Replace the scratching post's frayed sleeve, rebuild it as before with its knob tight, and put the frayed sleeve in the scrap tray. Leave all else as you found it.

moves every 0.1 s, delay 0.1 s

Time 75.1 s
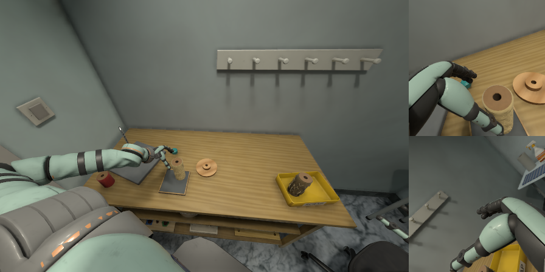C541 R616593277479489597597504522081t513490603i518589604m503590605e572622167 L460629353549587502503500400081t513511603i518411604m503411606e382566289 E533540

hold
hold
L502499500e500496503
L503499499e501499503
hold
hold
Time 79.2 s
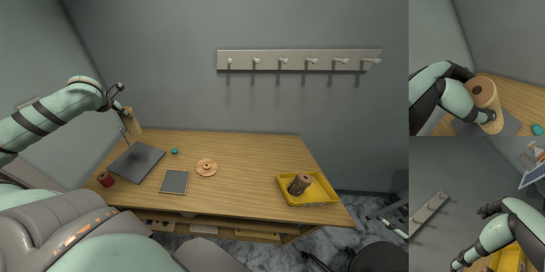C541 R616593277479489597597504522081t513490603i518589604m503590605e572622167 L415574375532587537577499437049t513492604i518431605m503430605e380555284 E533540

L459469516501485501500
L462471515500486501500
L472481510500490501500
L484493506501494501500
L493506503501497500500
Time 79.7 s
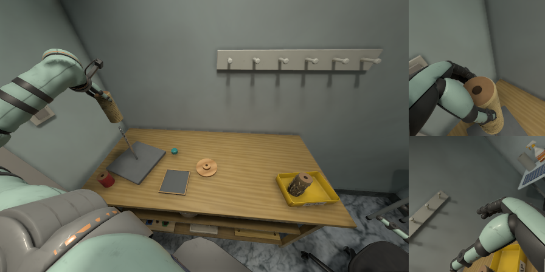C541 R616593277479489597597504522081t513490603i518589604m503590605e572622167 L399563382523587543588500453049t513492604i518431605m503430605e381551288 E533540

L499514500
L500510498
hold
L501498499
hold
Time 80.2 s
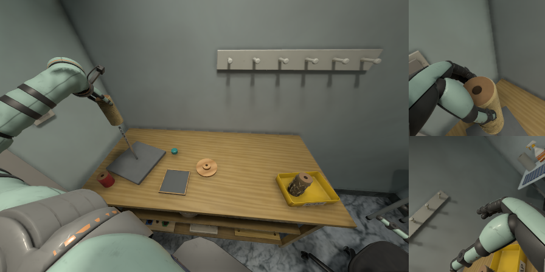C541 R616593277479489597597504522081t513490603i518589604m503590605e572622167 L398568383523587543589500454049t513492604i518431605m503430605e381552287 E533540

hold
hold
L501503499498500501500
L501509499497500502500
L501511499498500502500
L501511499
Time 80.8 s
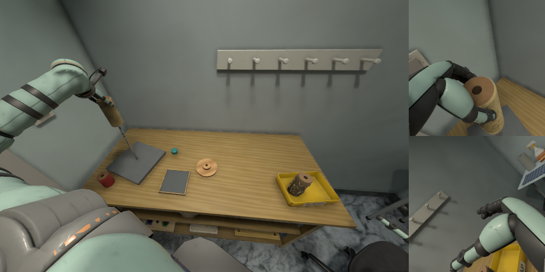C541 R616593277479489597597504522081t513490603i518589604m503590605e572622167 L398571383521589541589500454049t513492604i518431605m503430605e381552288 E533540

L501511499
L501510499
L501511499
L501513499
L502523499
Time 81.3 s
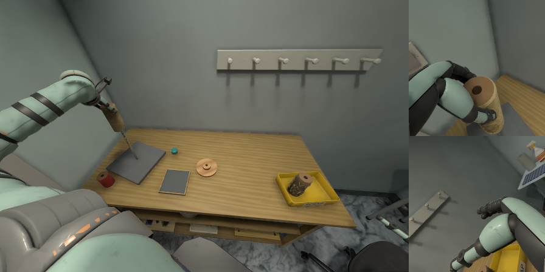C541 R616593277479489597597504522081t513490603i518589604m503590605e572622167 L398579383521589541589500454049t513492604i518431605m503430605e380554287 E533540

L502533499
L501538499e499508498
L500540499e499506499
Re500501500 L500542498e501509500
L501541499e502513502
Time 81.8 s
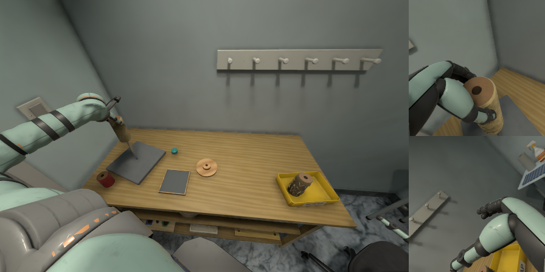C541 R616592276479489597597504522081t513490603i518589604m503590605e572622167 L398599383521589541589500454048t513492605i518432605m503430605e380559286 E533540

L501541499
L501541498
L501541498
L501540499
L501534499e505519503
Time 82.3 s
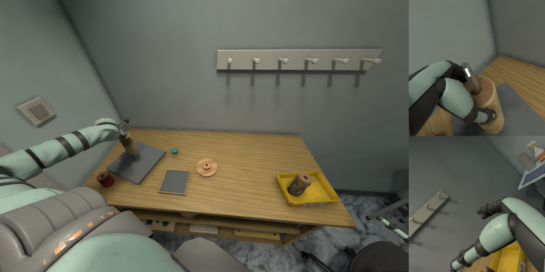C541 R616593277479489597597504522081t513490603i518589604m503590605e572622167 L398624383521589541589500454048t513492605i518432605m503430605e382570287 E533540

L501526499e505516503
L501517499e504511503
L501509499
L501504498
hold
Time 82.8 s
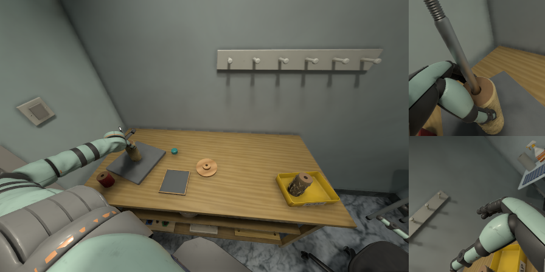C541 R616593276479489597597504522081t513490603i518589604m503590605e572622167 L398636383521589541589500454048t513492605i518432605m503430605e384576288 E533540

hold
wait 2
L500498499t500489499i499507499m501504499
L500499499t499500500i500501500m500501500
Lt500501500i500499500m500499500
Lt500501500i500498500m500498500
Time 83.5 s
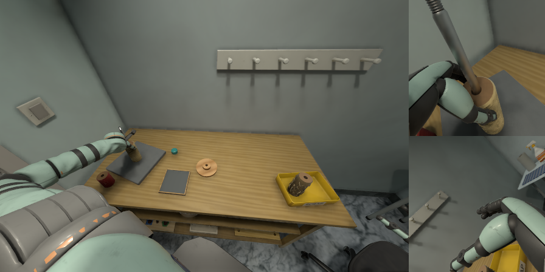C541 R616593277479489597597504522081t513490603i518589604m503590605e572622167 L398636383521589541589500454051t513494604i518431605m503429605e384576288 E533540

Lt500501500i500498500m500497500
Lt500502500i500497500m500497500
Lt500508500i500491500m500492500
L500496499t500512500i500486500m500488500
L499489496t500514499i500487500m500486500
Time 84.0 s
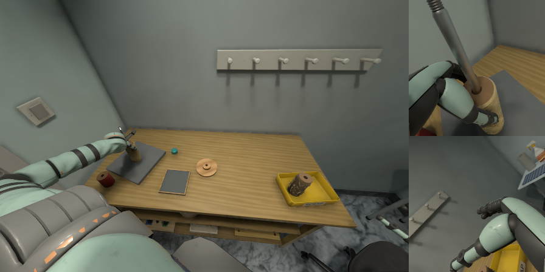C541 R616593277479489597597504522081t513490603i518589604m503590605e572622167 L398636383521589541589500454068t513501605i518420606m503420605e384576288 E533540

L497481492i500490499m500490500
L496476489500499500500
L495476487
L492481482500498500500
L489487477500496500500
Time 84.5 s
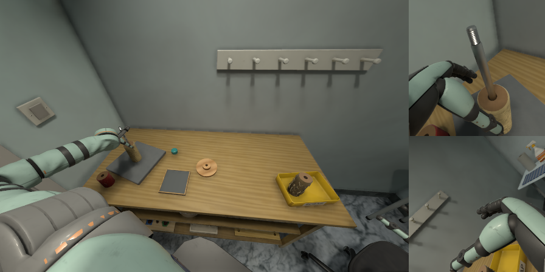C541 R616593277479489597597504522081t513490603i518589604m503590605e572622167 L395626378520589541589500455081t513510603i518411604m503411606e381570283 E533540

L487495476500494500500
L487503476501493500500e498509477
L482510469501491500500e501522467
L477515461501490500500e506532457
L475518457501490500500e509530454
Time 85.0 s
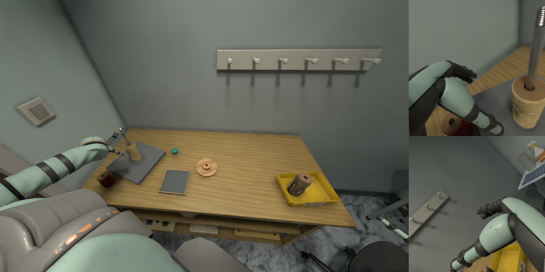C541 R616593277479489597597504522081t513490603i518589604m503590605e572622167 L386628363515588544595500468081t513510603i518411604m503411606e379572269 E533540

L474519456501490500500e513527455
L475518457500490500500e515523458
L476517460500490500500e518522462
L483514472500493500500e515517474
L491512487500496500500e509511489
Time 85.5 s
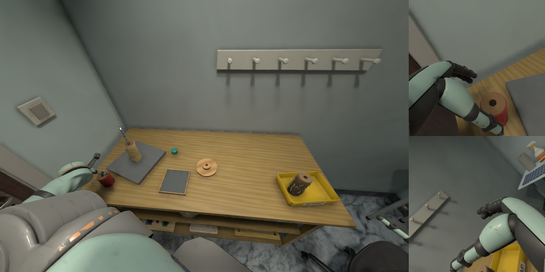C541 R616592277479489597597504522081t513490603i518589604m503590605e572622168 L371638341507588547599500485081t513510603i518411604m503411606e386587245 E533540

L497514500e505509501
L501515507500499501500e504510508
L501510506
hold
hold
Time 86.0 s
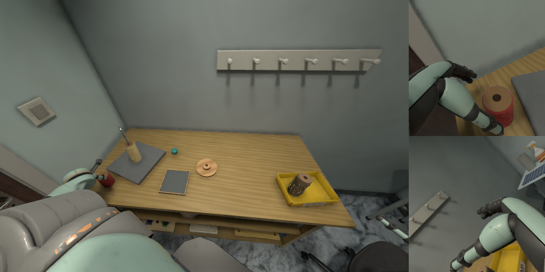C541 R616593277479489597597504522081t513490603i518589604m503590605e572622167 L369645341505588548599501488081t513510603i518411604m503411606e389592244 E533540

hold
hold
hold
L501498501
hold
hold
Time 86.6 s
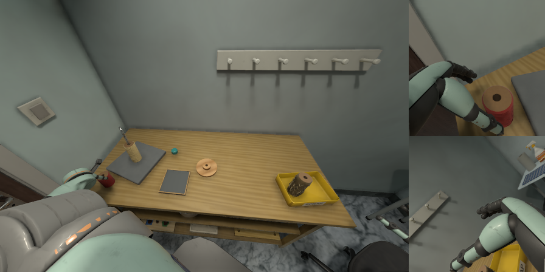C541 R616593277479489597597504522081t513490603i518589604m503590605e572622168 L369645341505588548599501488081t513510603i518411604m503411606e389592244 E533540

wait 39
L501501502t500498501i500502501
L502512508500500499500t500490501i500510501m500506500
L503523514t500485501i500516501m500511500
L502524514t500489500m500511499
L502519511t500492500i500511500m500511500
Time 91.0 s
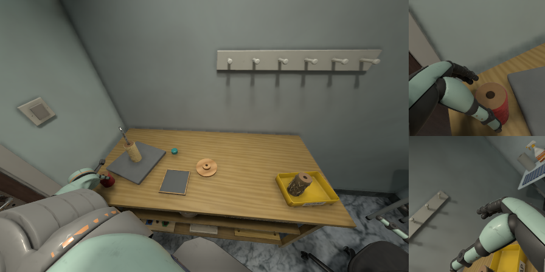C541 R616593277479489597597504522081t513490603i518589604m503590605e572622168 L370652345506588548599499488067t513501605i518424605m503418605e391598250 E533540

L502510506t500502499m500512500
Lt500511498i500501500m500512500
L501498500t500503500i500502500m500499500
Lt500491501i500506500m500498500
Lt501478500i500513498m500502499
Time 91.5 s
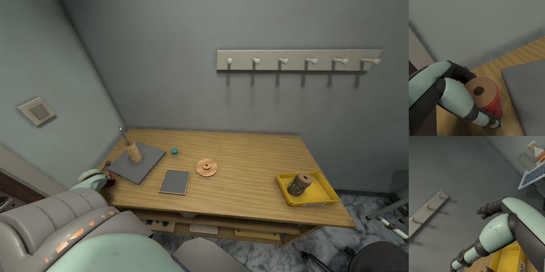C541 R616593277479489597597504522081t513490603i518589604m503590605e572622168 L371656347506588548599500488059t513502605i518430605m503430605e392600252 E533540

Lt501479499i500513498
Lt501482498i499513498m501506499
Lt501482498i499515497
Lm500505499
L501492500e496495499
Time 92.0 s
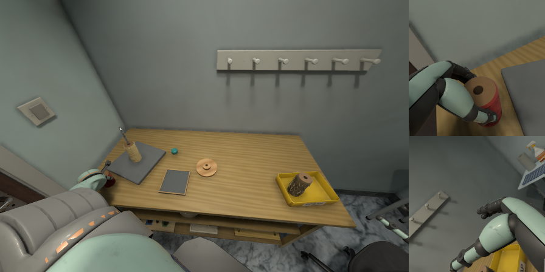C541 R616593277479489597597504522081t513490603i518589604m503590605e572622168 L371656347506588548599500488050t512494605i518433605m504431605e392600252 E533540

L501484500e494492498
L501472501500502500500e491487496
L502461502500503500500e488480495
L504453504500504500500e486476498
L505448507500504500500e485474501
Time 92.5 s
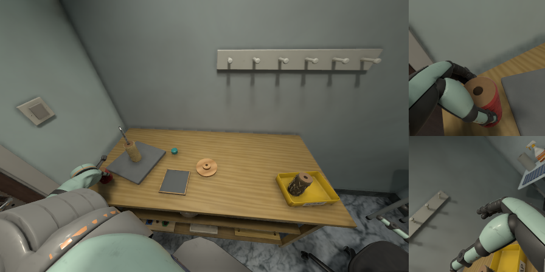C541 R616593277479489597597504522081t513490603i518589604m503590605e572622168 L371643348508588548599500485049t512495605i518434605m503432604e387591250 E533540

L508447510500504500500e486475506
L511447514500504500500e487476510
L512449517500505500500e490481515
L515451520500506500500e495493519
L517452522501506500500
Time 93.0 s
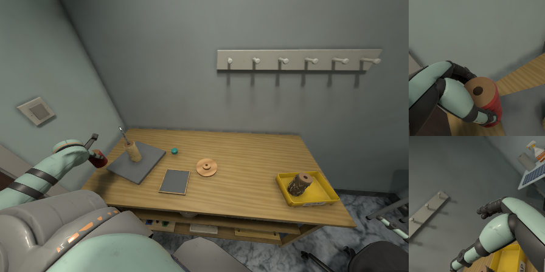C541 R616593277479489597597504522081t513490603i518589604m503590605e572622168 L375617354511588547597499478049t512495605i518434605m503432604e381581254 E533540

L518454524500506500500
L519455526500506500500t503481498i500514498
L520456526500505501500
L520456526500505501500
L520456526501505500500
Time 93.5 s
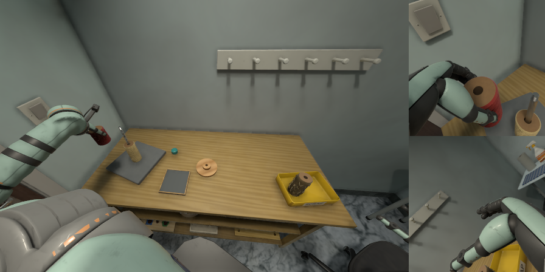C541 R616593277479489597597504522081t513490603i518589604m503590605e572622168 L387591368516588545594500466049t513495605i518433605m503432604e379569274 E533540

L519456525501505500500
L519459524500504500500
L516469519500504500500
L512481514501504500500
L508500510501504500500
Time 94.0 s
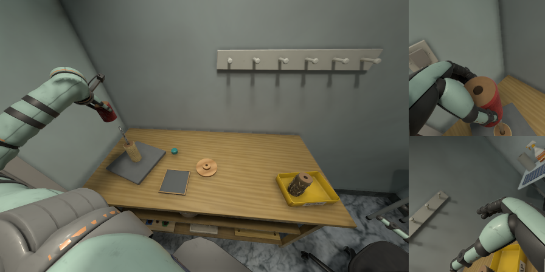C541 R616593277479489597597504522081t513490603i518589604m503590605e572622167 L395572380520588543591499459049t513495605i518433605m503432604e380558286 E533540

L505517506500503500500
L503523502500502500500
L501521499
L500512498
hold
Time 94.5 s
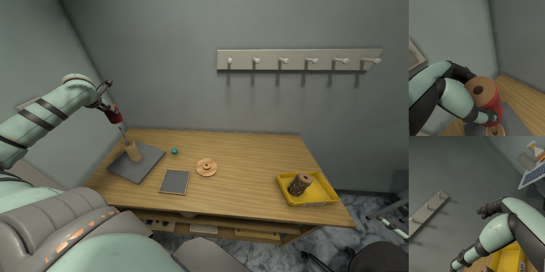C541 R616593277479489597597504522081t513490603i518589604m503590605e572622167 L398581383522588542589499455049t513495605i518433605m503432604e381561287 E533540

hold
hold
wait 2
Lt500481499i499515498m501504500
hold
hold
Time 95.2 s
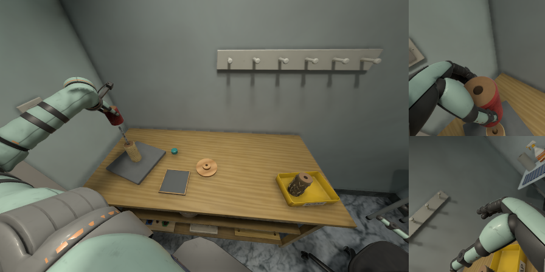C541 R616593277479489597597504522081t513490603i518589604m503590605e572622167 L398581383522588542589499455049t512495605i518434605m503432605e381561287 E533540

L500503498500500501500
L499508498500500502500
L499511499500500502500
L500511500499500502500t503481498
L500511500
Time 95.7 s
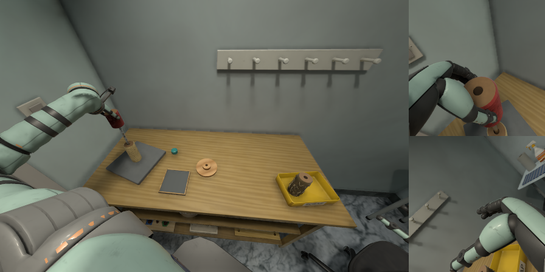C541 R616593277479489597597504522081t513490603i518589604m503590605e572622167 L397586383520588542589501455049t512495605i518434605m504432605e381562286 E533540

L501510499
L501510499
L501512499e499501497
L501519499
L501527499
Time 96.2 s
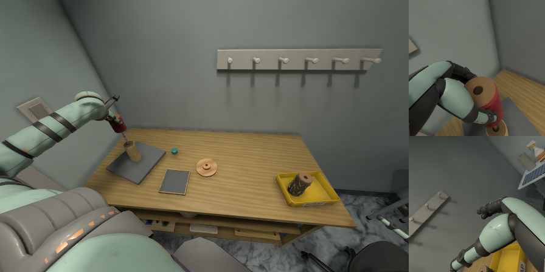C541 R616592276479489597597504522081t513490603i518589604m503590605e572622167 L397595383519589542589502455049t513495605i518434605m504432605e381564285 E533540

L501535499
L501538499
L500533499
L501525499
L501517498
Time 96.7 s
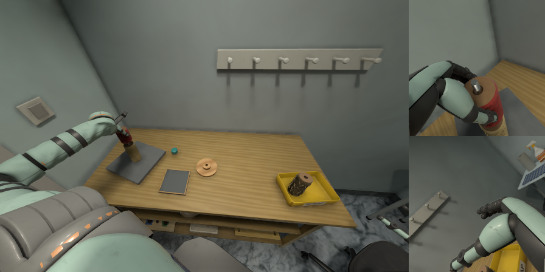C541 R616592276479489597597504522081t513490603i518589604m503590605e572622167 L397614383519589542589502455049t513495605i518434605m504432605e382572285 E533540

L501509499
L501503499
hold
hold
hold
L500499499t501490500i499507499m500502500
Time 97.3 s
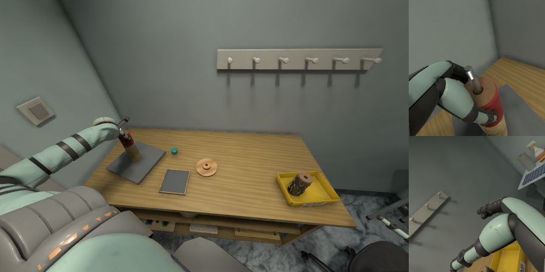C541 R616592276479489597597504522081t513490603i518589604m503590605e572622167 L397617383519589542589502455049t513495605i518434605m504432605e382574284 E533540

Lt501500500i500501500m500501500
Lt500501500i500499500m500499500
Lt500501500i500498500m500498500
Lt500501500i500498500m500497500
Lt500502500i500497500m500497500
Lt499508500i500488500m500490500
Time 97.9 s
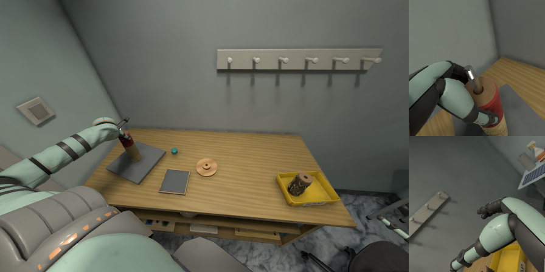C541 R616592276479489597597504522081t513490603i518589604m503590605e572622167 L397617383519589542589502455055t514498605i518431606m503429605e382574284 E533540

L501497499t499512499i500484500m500485500
L499490496t500508499
L497482492t500502500
L496477489
L496474486500501500500i499500500e494489486
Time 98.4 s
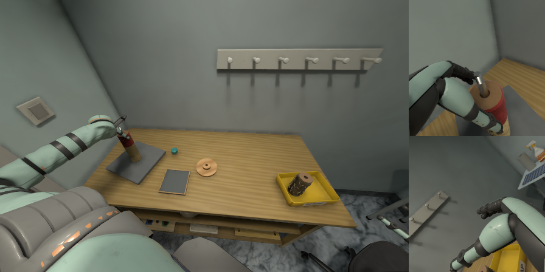C541 R616592276479489597597504522081t513490603i518589604m503590605e572622167 L395611380519589542589502455080t513508604i518414605m503414605e381572281 E533540

L495472480500504500500e492487477
L494471473500506500500
L502474469500508500500e495497468
L511478470500509500500e499509471
L517487478499508501500e501511482
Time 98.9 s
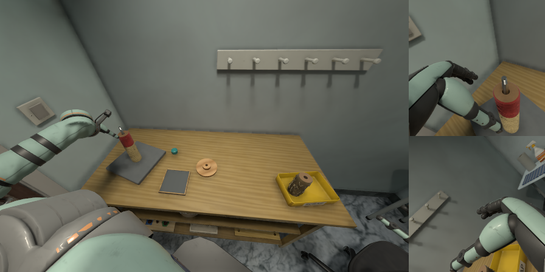C541 R616593277479489597597504522081t513490603i518589604m503590605e572622168 L395598366524589539583502444080t513507604i517414605m503414605e378570267 E533540

L521497488499508500500
L529507495499510500500
L537514498499513500500
L543517501499512500500
L546521502500510500500
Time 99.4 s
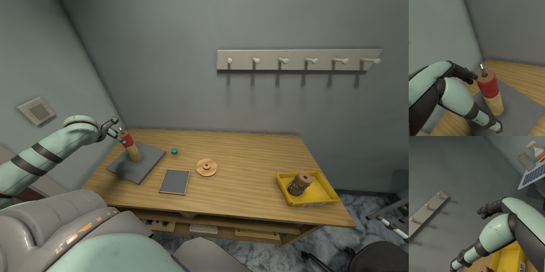C541 R616593277479489597597504522081t513490603i518589604m503590605e572622168 L412603362530590533571502430080t513507604i517414605m503414605e379574267 E533540

L547522503500509500500
L547522503499509500500
L547523504499509500500
L547523504500509499500
L547522503500508499500
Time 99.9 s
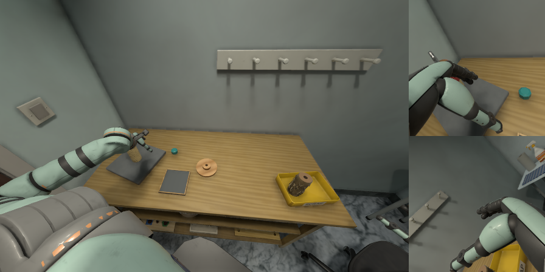C541 R616593277479489597597504522081t513490603i518589604m503590605e572622168 L438616364535590527558502419080t513507604i517414605m503414605e383581280 E533540

L546522503499508500500
L546522503499509500500
L547522503499509500500
L547523503499509500500
L547523503499509499500e526523521
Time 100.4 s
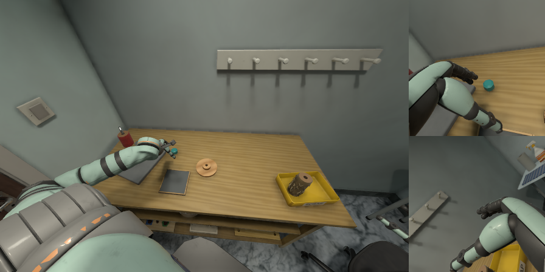C541 R616593277479489597597504522081t513490603i518589604m503590605e572622167 L461628365538590521546501411080t513507604i517414605m503414605e392591292 E533540

L546523503500509499500e528523519
L546522503500509500500e530523517
L546523503499508500500e532522516
L546523503499508499500
L545522503500508499500
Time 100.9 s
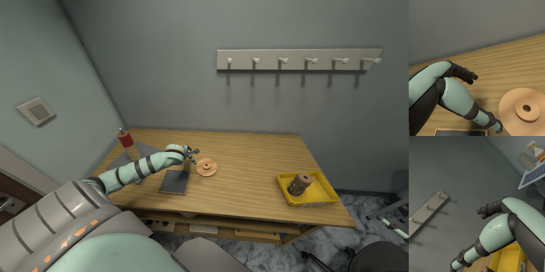C541 R616593277479489597597504522081t513490603i518589604m503590605e572622167 L489643366541590513529500404080t513507604i517414605m503414605e412605303 E533540

L540520503500508500500
L528517502499506500500
L515514501
L506515500500501499500
L501516499
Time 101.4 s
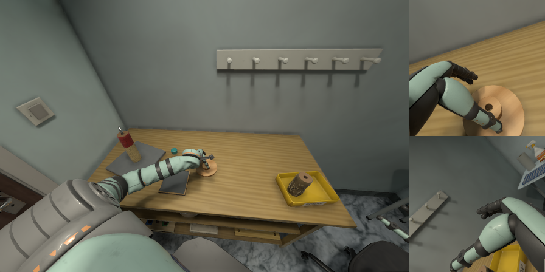C541 R616593276479489597597504522081t513490603i518589604m503590605e571622167 L503653367542590509521500402080t513507604i517414605m503414605e423611306 E533540

L498510499
L499502499
hold
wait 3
L499499500
L498499500
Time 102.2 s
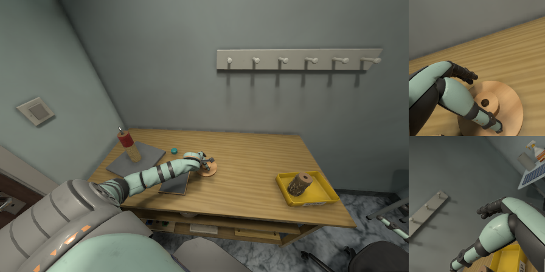C541 R616593277479489597597504522081t513490603i518589604m503590605e572622167 L503656367542590509521500402080t513507604i517414605m503414605e423612305 E533540

hold
hold
hold
L500505499t500494500i500504500m500506500e501499502
L500512499500500501500t500489500i500509500m500511500
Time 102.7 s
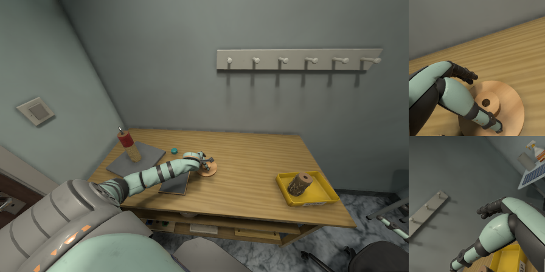C541 R616593277479489597597504522081t513490603i518589604m503590605e572622167 L502657367542590509521500402077t513505605i517416606m503416605e423611305 E533540

L500514499t500489500i500510500m500512500
L500513499t500490499i500510499m500512500
L501508499t500489500i500510500m500512500
L500501499t500487500i500511500m500512500
L500500499500500500500t500498500i500501500m500501500
